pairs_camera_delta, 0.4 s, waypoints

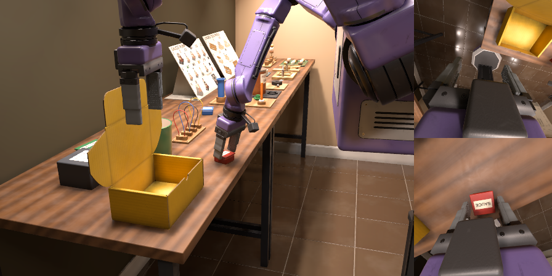R 57 41 1312, -17 86 48, 63 -28 72, 63. L -117 -53 781, 3 94 33, 25 -33 91, 94. Base. Camera 508, -3 -94 -33

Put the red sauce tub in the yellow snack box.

R: position x=+1 y=+14 z=+5 rotation rx=-1.0 ry=+0.1 rz=+0.0 grip=-6 | L: position x=+0 y=+0 z=+0
